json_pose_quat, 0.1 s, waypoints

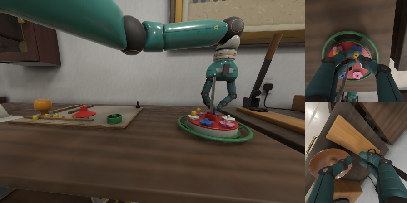R 694 -243 159, 25 31 -92, 37 85 39, 15, tips 0 -17 145, 12 16 147, -12 16 147. L 583 41 72, -2 5 -100, 25 -97 -6, 3, tips 0 11 145, 12 -12 147, -12 -6 144. Base. Head 31 10. Camera 173 48 148, 84 51 -17, 52 -85 0
{"right": {"position": [0.694, -0.243, 0.159], "rotation": [0.093, 0.209, 0.956, 0.181], "gripper": 0.015, "thumb": [0.000, -0.017, 0.145], "index": [0.012, 0.016, 0.147], "middle": [-0.012, 0.016, 0.147]}, "left": {"position": [0.583, 0.041, 0.072], "rotation": [0.027, -0.992, -0.126, 0.007], "gripper": 0.003, "thumb": [0.000, 0.011, 0.145], "index": [0.012, -0.012, 0.147], "middle": [-0.012, -0.006, 0.144]}, "base": [0.000, 0.000, 0.000], "head": [0.546, 0.172]}

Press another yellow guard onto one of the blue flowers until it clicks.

{"right": {"position": [0.694, -0.243, 0.160], "rotation": [0.090, 0.209, 0.957, 0.181], "gripper": 0.014}, "left": {"position": [0.583, 0.041, 0.065], "rotation": [0.029, -0.992, -0.127, 0.005], "gripper": 0.000, "thumb": [0.000, 0.005, 0.142], "index": [0.012, -0.003, 0.143], "middle": [-0.012, -0.006, 0.145]}, "base": [-0.001, 0.000, 0.000], "head": [0.544, 0.172]}
